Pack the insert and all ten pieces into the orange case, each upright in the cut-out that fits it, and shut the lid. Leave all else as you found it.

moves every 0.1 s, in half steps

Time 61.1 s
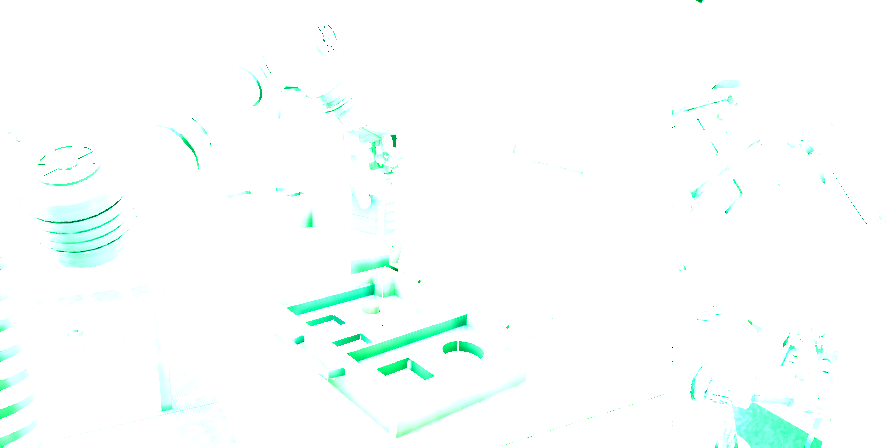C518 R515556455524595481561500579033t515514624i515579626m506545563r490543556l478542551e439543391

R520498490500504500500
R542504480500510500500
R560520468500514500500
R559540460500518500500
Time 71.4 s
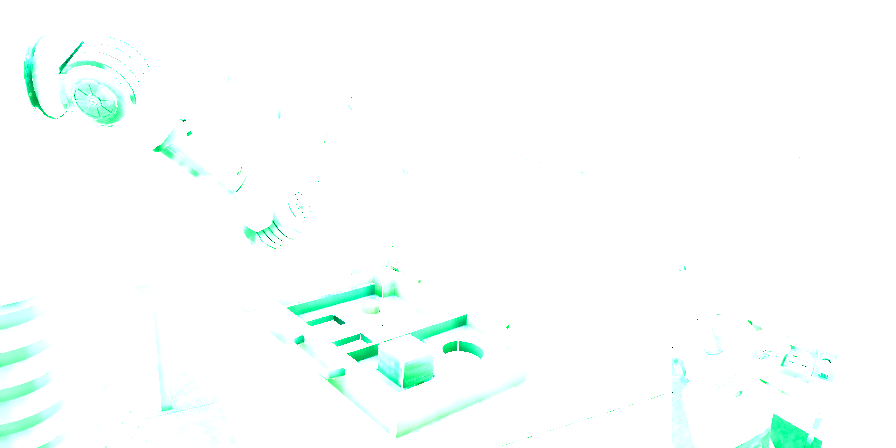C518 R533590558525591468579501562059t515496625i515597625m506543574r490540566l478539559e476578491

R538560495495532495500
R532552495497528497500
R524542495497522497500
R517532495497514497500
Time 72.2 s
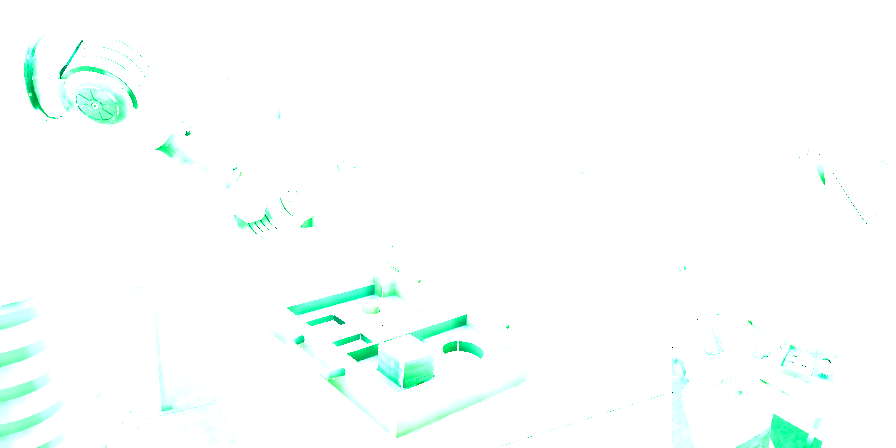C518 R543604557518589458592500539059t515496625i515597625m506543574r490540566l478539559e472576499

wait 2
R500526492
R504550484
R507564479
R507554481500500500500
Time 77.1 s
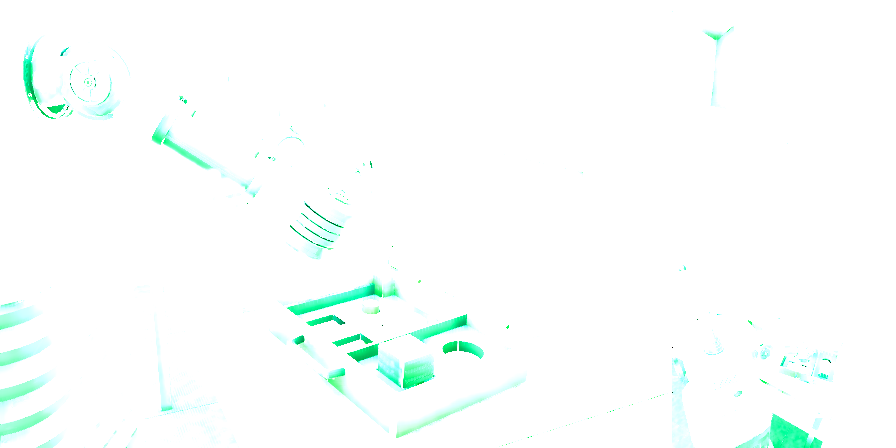C518 R516586545540589479546500589044t515506624i515585626m506545562r490542556l478542551e493567458

B503528455
B504536443
B504540439
B505538441
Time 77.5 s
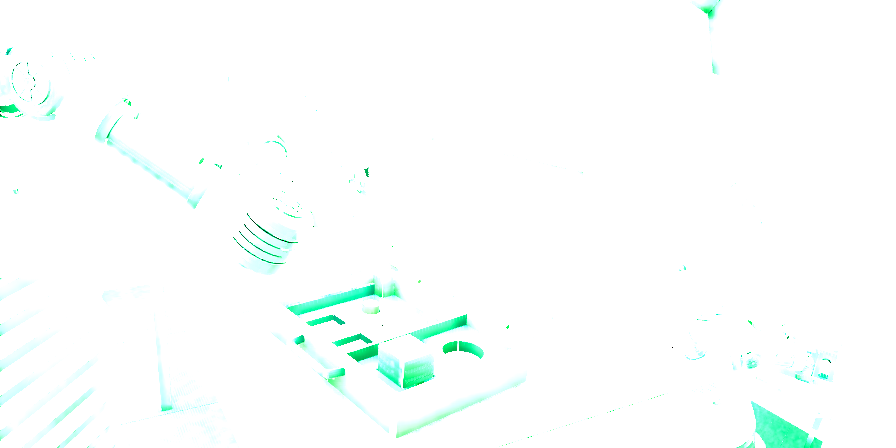C518 R512585526536589473560500580044t515506624i515585626m506545562r490542556l478542551e477567445

B504531451
B502520467
B500509485
B499508487
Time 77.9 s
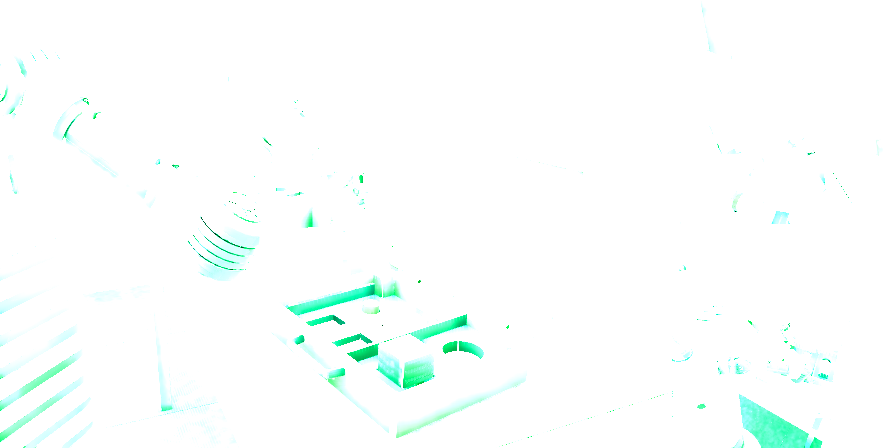C518 R510585516534589470567500575044t515506624i515585626m506545562r490542556l478542551e466566436

B497517472
R494498502 B495529453
B494538441
B494540438
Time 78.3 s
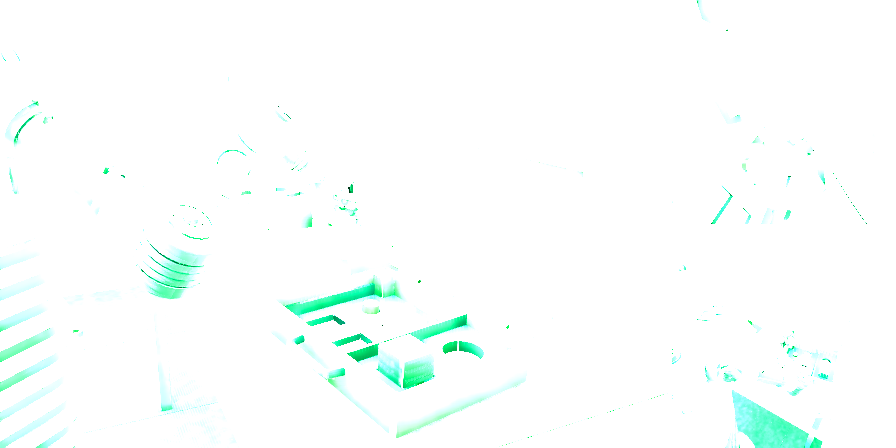C518 R503585496529589465576500565044t515506624i515585626m506545562r490542556l478542551e451567426

B495537442
B496529455
B497518471
hold
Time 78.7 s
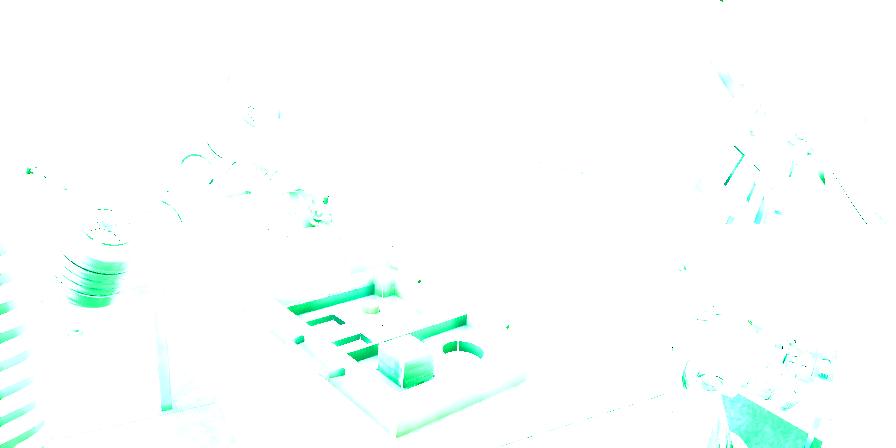C518 R494585482525589462583500555044t515506624i515585626m506545562r490542556l478542551e432566416

hold
hold
hold
hold
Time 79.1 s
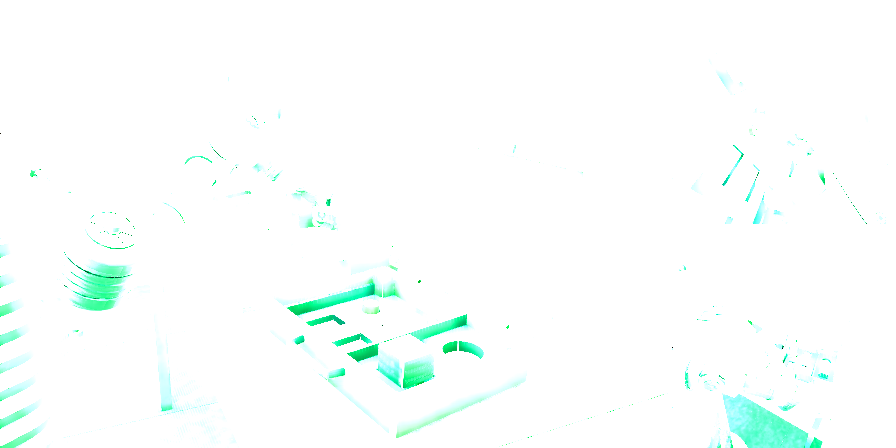C518 R496586482525589462583500555044t515506624i515585626m506545562r490542556l478542551e432567416

hold
hold
R500526500504500505500
R501554498506500513500
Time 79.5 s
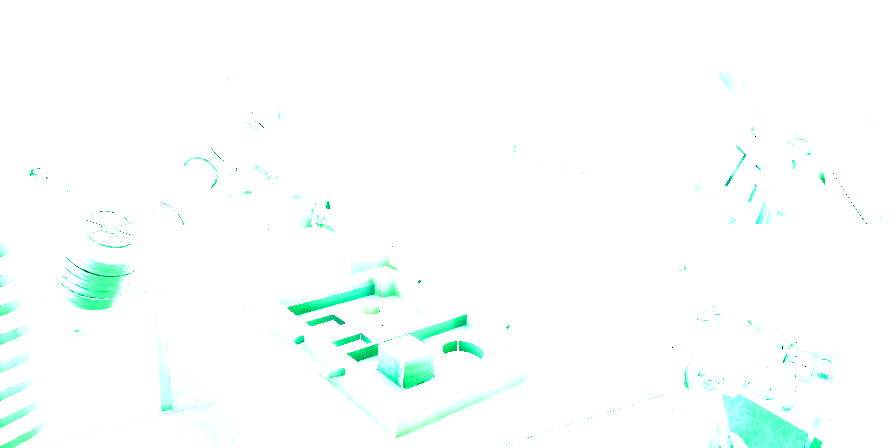C518 R495589482523590463583501555044t515506624i515585626m506545562r490542556l478542551e432566416

R503580495509500518500
R503588497512500521500
R502582499512500520500
R501566502509500516500
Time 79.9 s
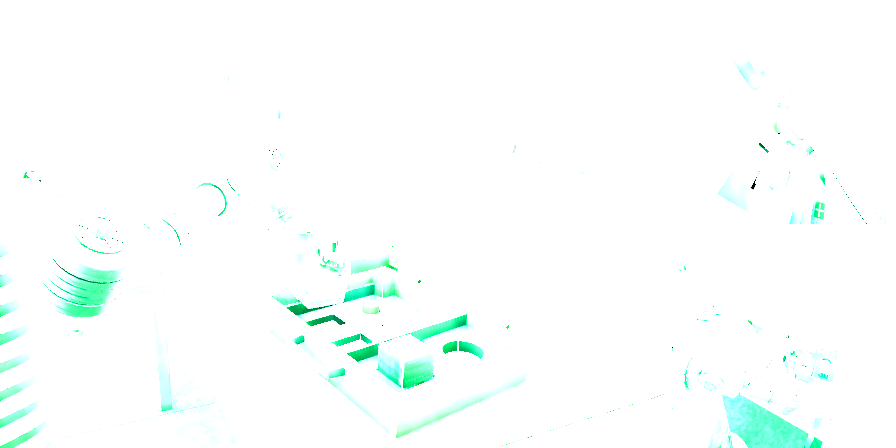C518 R496605481510595470583509556044t515506624i515585626m506545562r490542556l478542551e430567413

R499548502505500509500
R499536502
R498528501
R500522500
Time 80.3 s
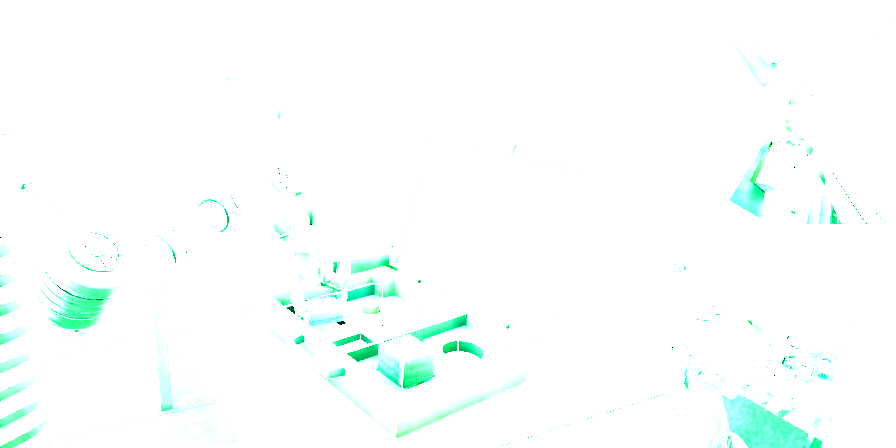C518 R496612481507596471582510556044t515506624i515585626m506545562r490542556l478542551e427572415

R504514501
R510508499499500498500
R504506501495500489500
R493508504490500478500
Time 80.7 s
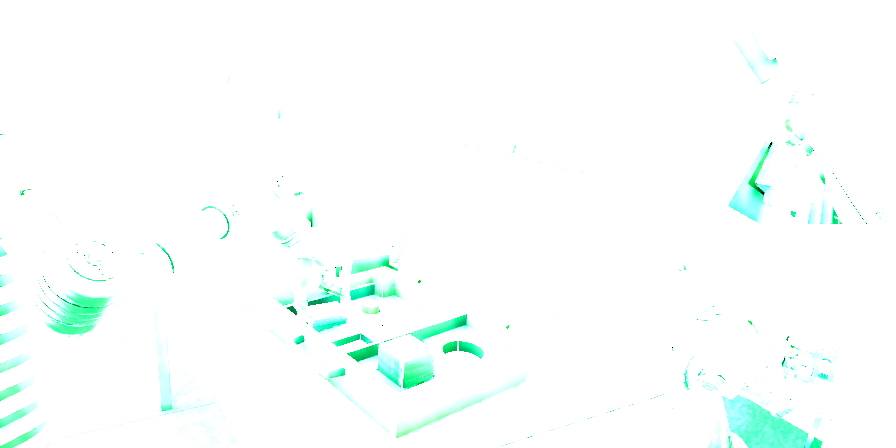C518 R497614481512595470583508556044t515505624i515585626m506545562r490542556l478542551e425575417

R488512508486500473500
R488512508484500473500
R489514505489500482500
R492512502
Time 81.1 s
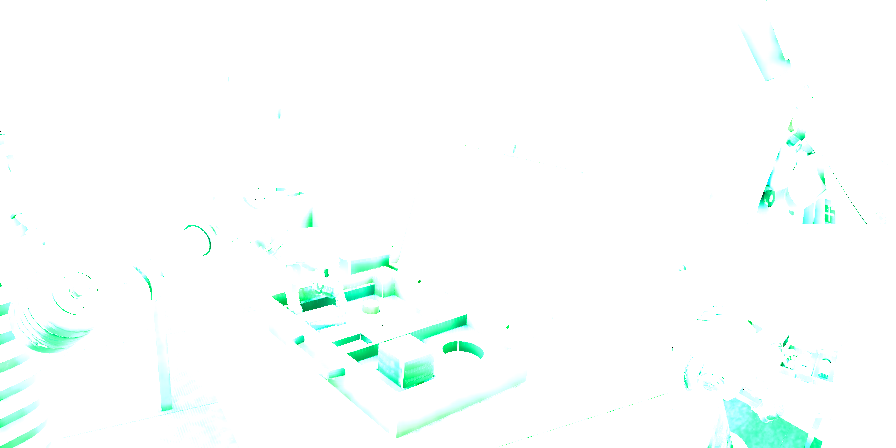C518 R496616482525589462583500555044t515506624i515585626m506545562r490542556l478542551e416586424

R498508501499500498500
R498504501
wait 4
Rt500514500i501487499r500501500
R498500501t500505500i500495500
R498498501t500499500i500501500r500499500
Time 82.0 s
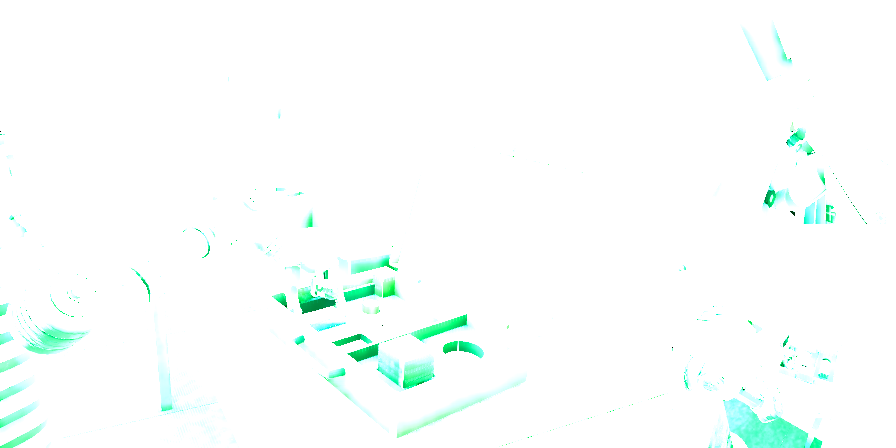C518 R495616482526589462583500555045t514505624i514585626m506545562r490543556l478542551e415587424

R499494502t500497500i500503500r500499500
R499480502t500495500i500505500
R495462504500496500500t500490500i500511500m500499505r500499504l500499503
R482444511498486499500t500493500m500498507
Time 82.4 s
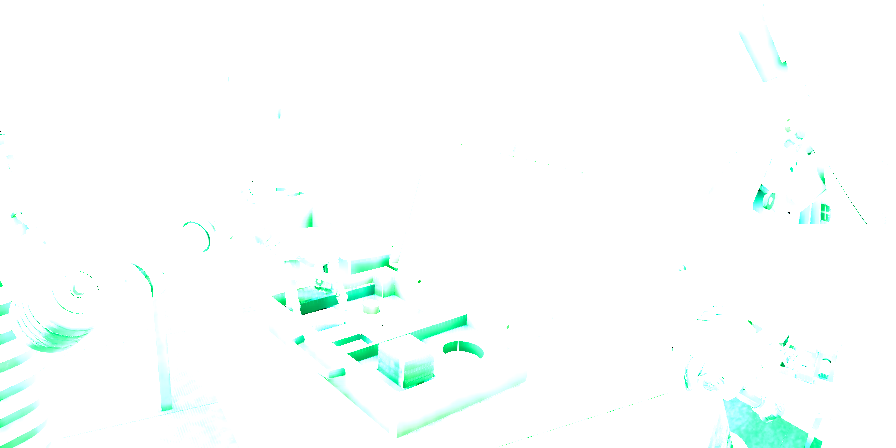C518 R495612482526589462583500556054t515499625i514592626m506545563r490541557l478541551e417585423

R467440522497474497500t500497500i500505500m500499508r500499507l501498506
R449448533497466497500i501500500m500500506l500499503
R438462538495462497500m500500505r500500504
R433480542495464497500l500500502
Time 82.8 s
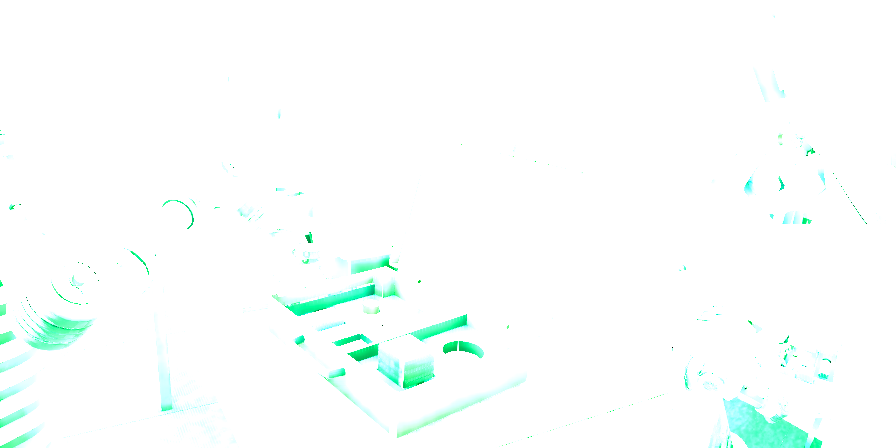C518 R487602488536587466569500572059t514496625i515597626m506543572r490540564l478540556e418582418

R430490547496462495500r500500502
R428502547496462495500
R432510546497464497500l500500502
R439516540497468497500
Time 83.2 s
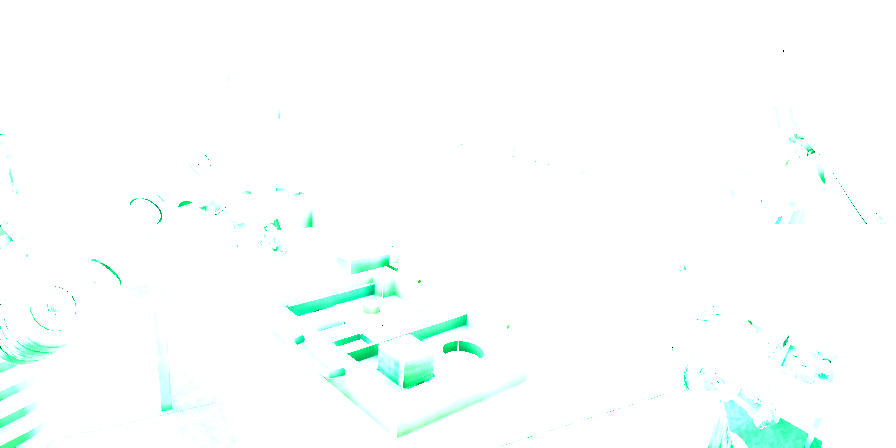C518 R473601497546585475548500588059t515496625i515597626m506543574r490540566l478540558e407591423

R446520536499470496500
R454518530499476498500
R465514522499482498500
R481508514
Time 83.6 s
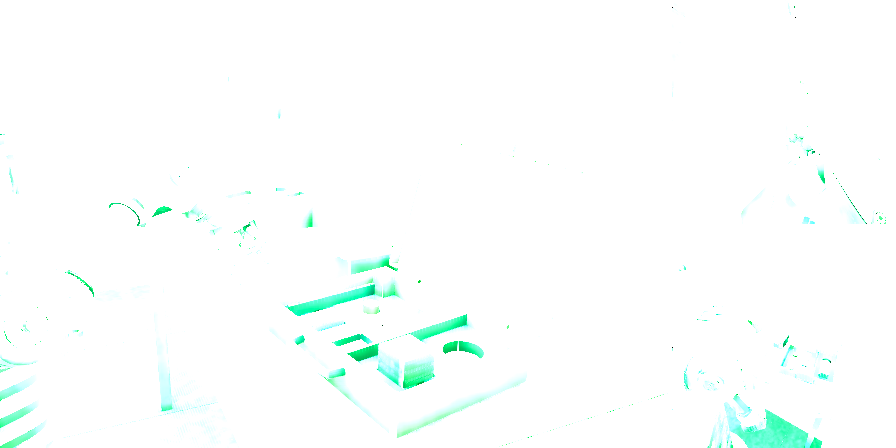C518 R464604503552584483532500595059t515496625i515597626m506543574r490540566l478540559e395598429

hold
Rl501499500
hold
hold
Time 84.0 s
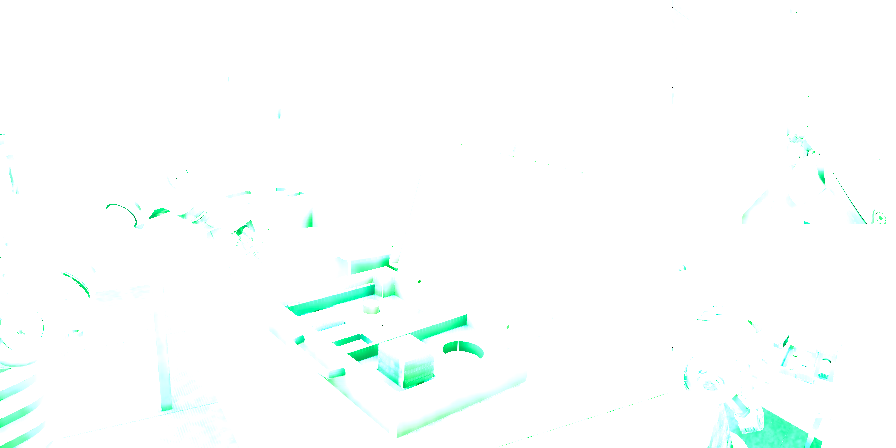C518 R464604504552584483531500595059t515496625i515597626m506543574r490540566l479539559e394598430

B502503505
B509512519
B517524537
B524535552
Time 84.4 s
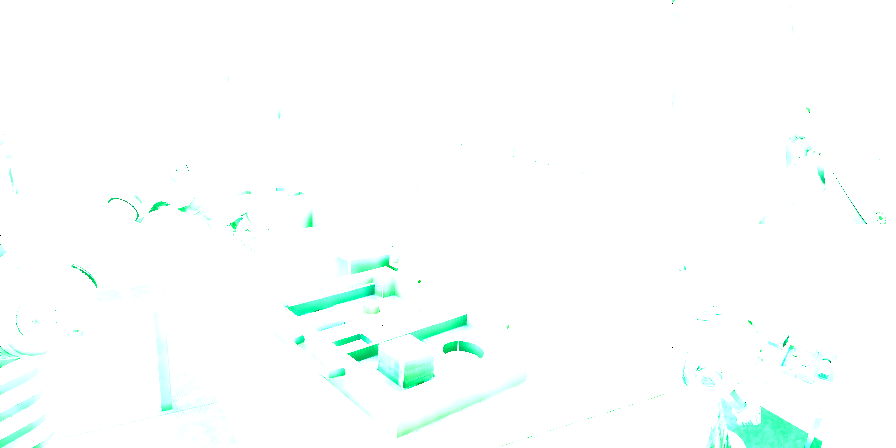C518 R459604520553584487524499597059t515496625i515597626m506543574r490540566l479539559e394598439

B526540559
R495502505 B526539557
B521531547
B513519530
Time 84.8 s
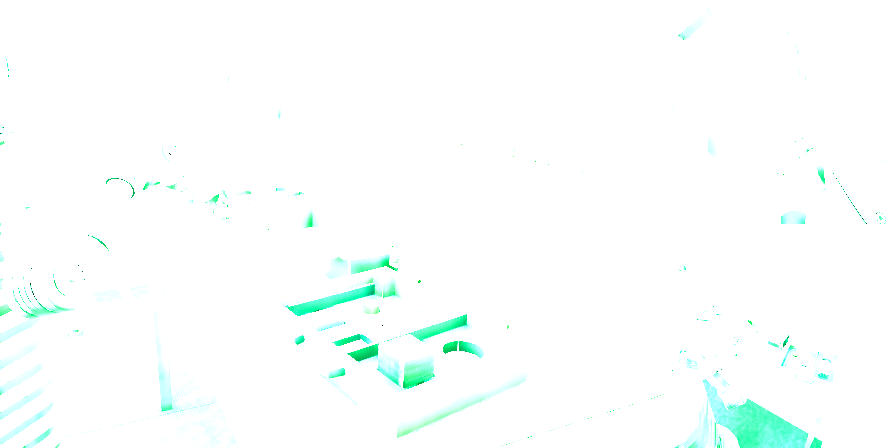C518 R443604557555584495509500600059t515496625i515597626m506543574r490540566l479539559e392598466

B506508515
B509508516
B518516532
B529527549
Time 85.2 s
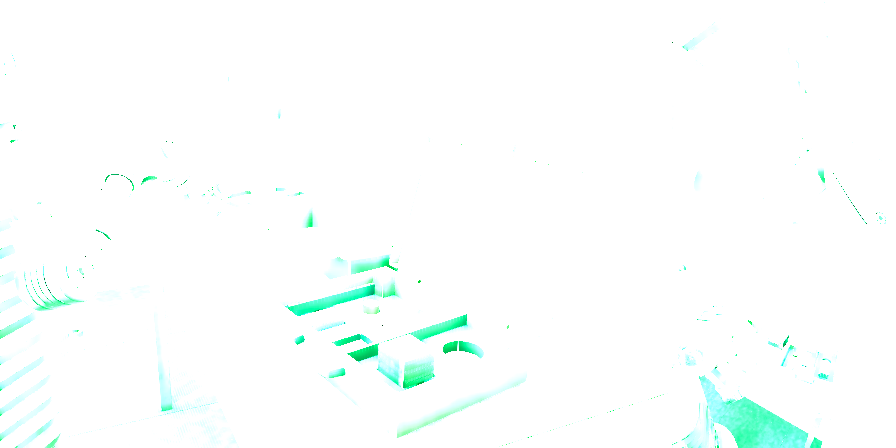C518 R437604569555584500502499600059t515496625i515597626m506543574r490540566l479539559e392598476

B535533559
B535533559
B529527550
B519518534
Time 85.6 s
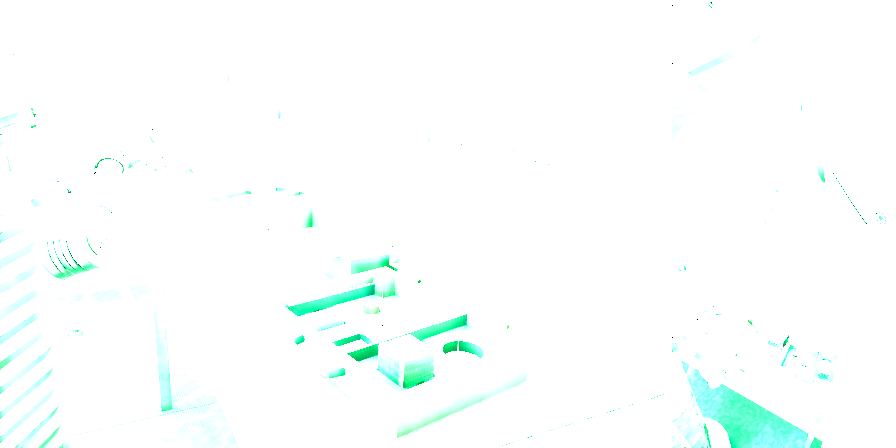C518 R416605606554584507486500599059t515496625i515597626m506543574r490540566l479539559e386599506

B509508516
B508505513
B518509526
B530516544
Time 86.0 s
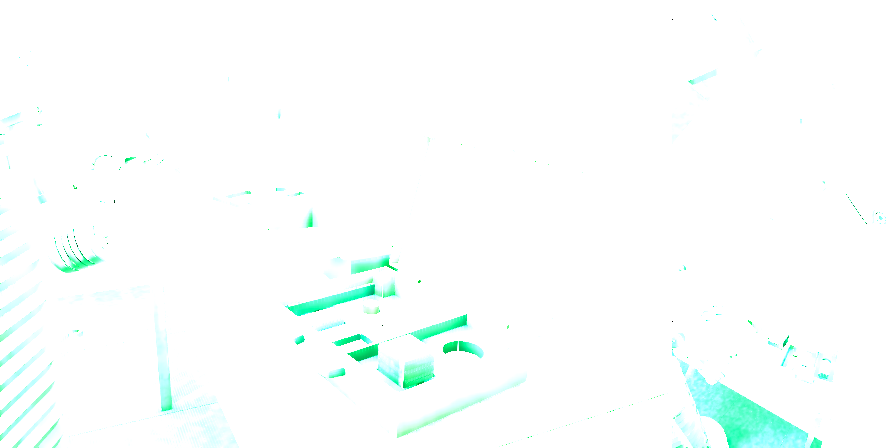C518 R409604616553584512480499598059t515496625i515597626m506543574r490540566l479539559e385598516

B538522554
B540523556
B537521552
B528516541
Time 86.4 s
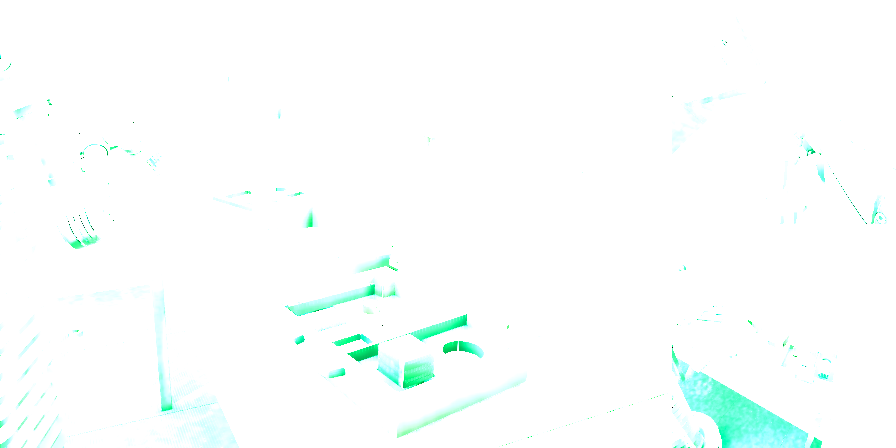C518 R385605649551584519465500594059t515496625i515597626m506543574r490540566l479539559e377599545

B515509524
hold
hold
hold
